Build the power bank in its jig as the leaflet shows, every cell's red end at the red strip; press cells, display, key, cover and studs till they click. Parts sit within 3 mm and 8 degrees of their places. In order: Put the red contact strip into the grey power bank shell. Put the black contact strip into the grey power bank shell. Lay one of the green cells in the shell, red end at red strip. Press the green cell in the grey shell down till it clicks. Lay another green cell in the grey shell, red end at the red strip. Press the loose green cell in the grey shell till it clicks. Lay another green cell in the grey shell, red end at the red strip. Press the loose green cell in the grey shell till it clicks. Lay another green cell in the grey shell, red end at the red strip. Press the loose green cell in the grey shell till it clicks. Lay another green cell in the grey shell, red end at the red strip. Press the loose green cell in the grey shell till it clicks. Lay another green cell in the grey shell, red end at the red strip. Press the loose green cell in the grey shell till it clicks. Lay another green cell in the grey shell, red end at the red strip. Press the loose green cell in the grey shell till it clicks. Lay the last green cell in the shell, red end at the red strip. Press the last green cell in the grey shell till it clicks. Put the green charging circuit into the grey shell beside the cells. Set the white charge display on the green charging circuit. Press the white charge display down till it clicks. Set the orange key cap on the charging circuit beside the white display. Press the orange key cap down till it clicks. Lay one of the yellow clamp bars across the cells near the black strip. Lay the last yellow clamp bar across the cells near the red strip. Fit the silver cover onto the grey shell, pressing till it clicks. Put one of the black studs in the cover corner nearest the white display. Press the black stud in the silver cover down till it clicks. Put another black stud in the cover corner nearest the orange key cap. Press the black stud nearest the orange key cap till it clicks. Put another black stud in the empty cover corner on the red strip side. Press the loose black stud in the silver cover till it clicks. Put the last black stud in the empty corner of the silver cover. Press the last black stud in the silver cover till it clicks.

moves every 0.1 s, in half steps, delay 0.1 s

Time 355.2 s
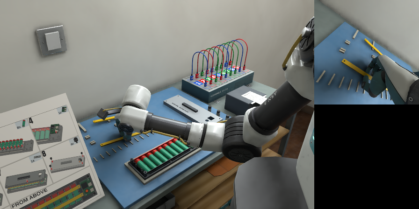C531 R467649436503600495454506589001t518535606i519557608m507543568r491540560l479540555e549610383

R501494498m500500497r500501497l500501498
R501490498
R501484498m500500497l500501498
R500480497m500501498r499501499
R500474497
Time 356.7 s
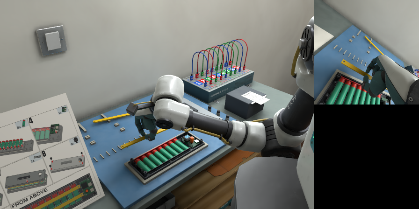C531 R493634411500600493442506582002t518535606i519557608m507545563r490543556l478542551e582612381

R557516438499490502500
R534516463
hold
R501504496498498499500
hold
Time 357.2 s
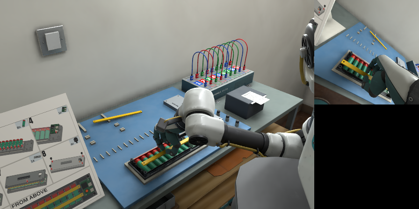C531 R502637402500600493439506579002t518535606i519557608m507545563r490543556l478542551e592612374

hold
hold
R498496496
hold
hold
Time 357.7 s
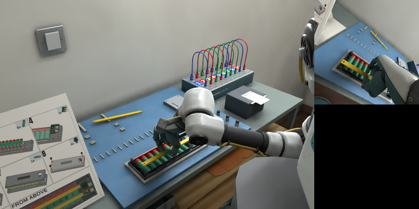C531 R502637402500600492438506578002t518535606i519557608m507545563r490543556l478542551e592611374

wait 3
R497500498
R495500496
hold
R497498498
hold
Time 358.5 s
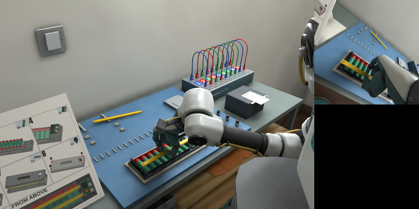C531 R501637402500600492438506578002t518535606i519557608m507545563r490543556l478542551e592612373

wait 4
R496508502501504498500
R494518508502506494500
R494520508
R495514504
R496508502
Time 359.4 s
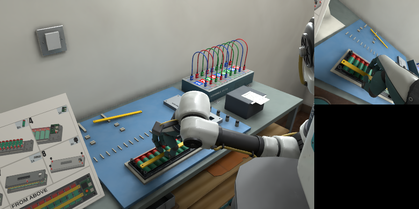C531 R500641404502600493440507580002t518535606i519557608m507545563r490543556l478542551e590613371

R497506500
R498504499
R500504497
R498502499
R497502500
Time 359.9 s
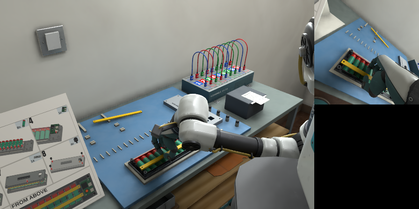C531 R500643404502600493440507580002t518535606i519557608m507545563r490543556l478542551e590613371

R498502499
hold
R501500496
R500500497
hold
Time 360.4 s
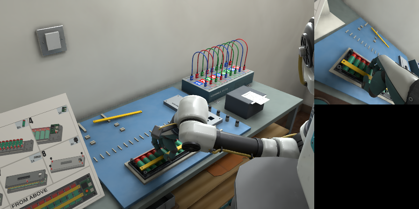C531 R500643404502600493440507580002t518535606i519557608m507545563r490543556l478542551e590613371

R498500499
hold
hold
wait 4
Rt501502499i500498499
Rt500500499i500499500
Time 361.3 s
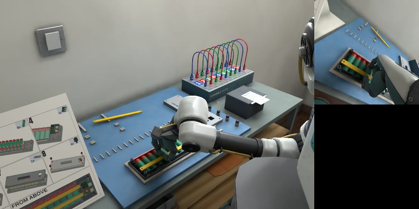C531 R500644404502600493440507580002t518534607i518557608m507545563r490543556l478542551e590613371

Rt500498500i500502500
Rt500497500i500503500
R498498496i500504500m500500501r500499501l500500501
Rt500499500m500499505r500498504l501498503
Rm500498507r500499503l501497504
